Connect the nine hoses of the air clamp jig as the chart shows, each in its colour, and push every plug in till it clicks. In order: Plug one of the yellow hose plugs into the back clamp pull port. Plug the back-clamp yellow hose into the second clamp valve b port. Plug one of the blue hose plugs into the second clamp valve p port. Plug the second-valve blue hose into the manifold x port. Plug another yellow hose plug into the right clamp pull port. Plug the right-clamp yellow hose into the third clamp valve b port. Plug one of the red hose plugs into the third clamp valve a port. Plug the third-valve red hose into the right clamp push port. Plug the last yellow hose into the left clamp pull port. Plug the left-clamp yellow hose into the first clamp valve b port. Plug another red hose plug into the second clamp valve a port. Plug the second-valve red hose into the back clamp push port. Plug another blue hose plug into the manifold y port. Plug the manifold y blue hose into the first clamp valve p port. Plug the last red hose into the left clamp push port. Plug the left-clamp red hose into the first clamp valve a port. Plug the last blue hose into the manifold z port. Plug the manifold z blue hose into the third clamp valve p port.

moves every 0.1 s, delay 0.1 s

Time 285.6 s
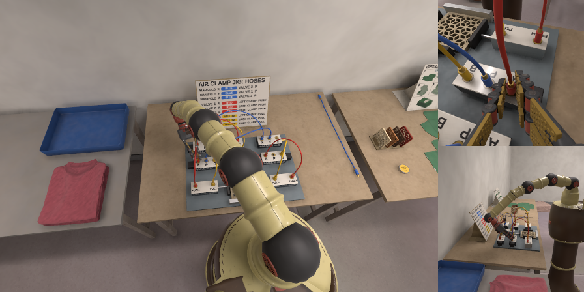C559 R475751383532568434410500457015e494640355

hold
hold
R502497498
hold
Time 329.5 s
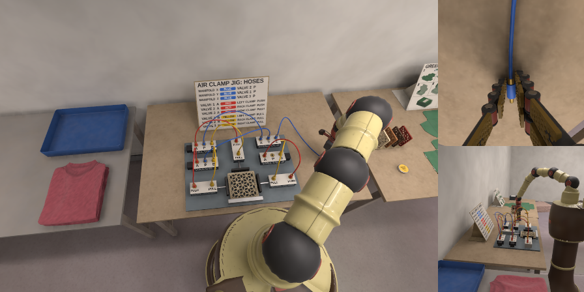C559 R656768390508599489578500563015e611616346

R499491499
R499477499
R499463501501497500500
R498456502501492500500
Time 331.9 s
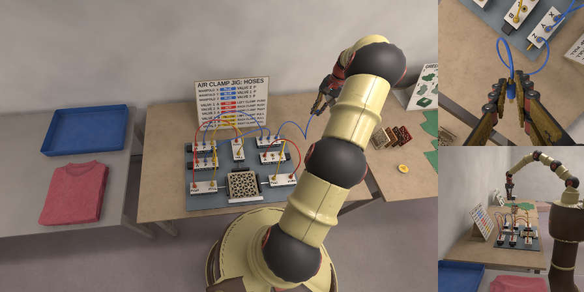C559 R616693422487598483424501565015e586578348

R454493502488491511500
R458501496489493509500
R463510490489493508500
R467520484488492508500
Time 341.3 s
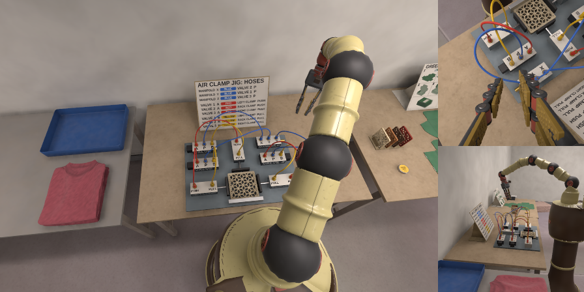C559 R613687415481593468414499551028e585582350

R556474491512508493500
R550479492507505495500
R541484494503503497500
R530489496501501498500
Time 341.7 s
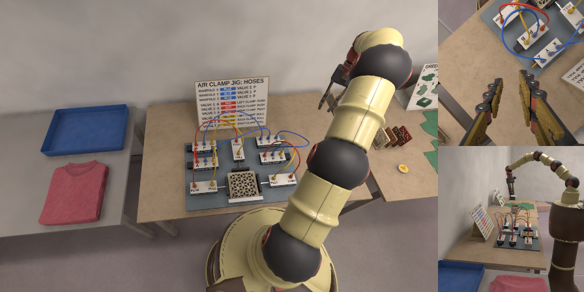C559 R631680413484596479417499556028e592575343

R520491496
R508494496
hold
hold
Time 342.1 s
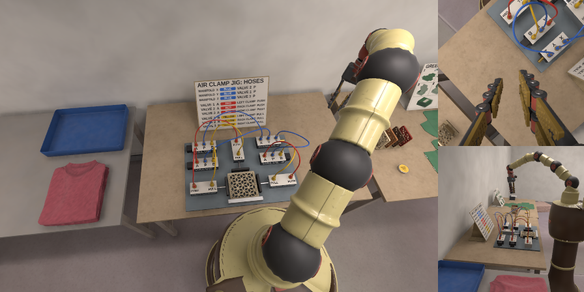C559 R637678412485597479417500556028e594576342

R499498498
hold
hold
hold
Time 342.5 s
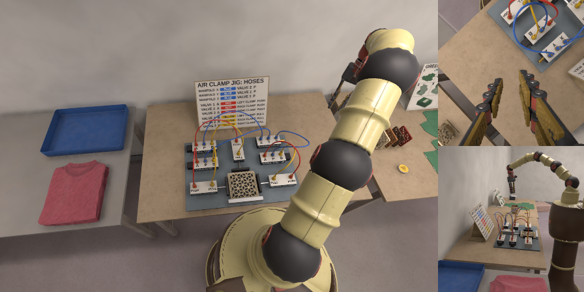C559 R637678412485597479417500556028e594576342

hold
hold
hold
hold
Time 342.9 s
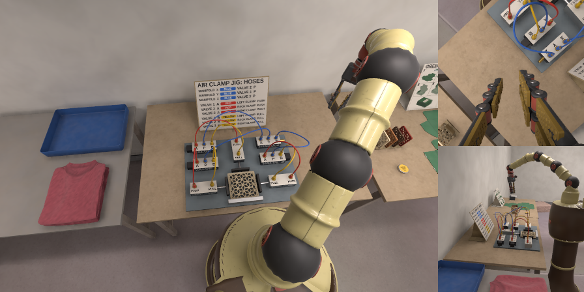C559 R637678412485597479417500556028e594576342

hold
hold
hold
hold
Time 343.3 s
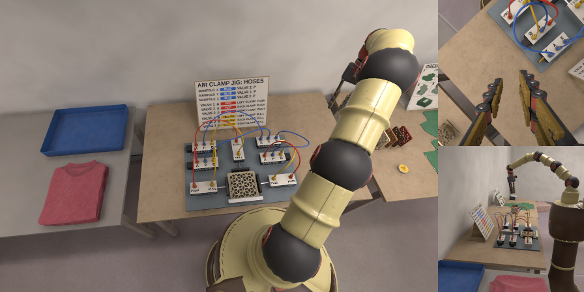C559 R637678412485597479417500556028e594576342

done
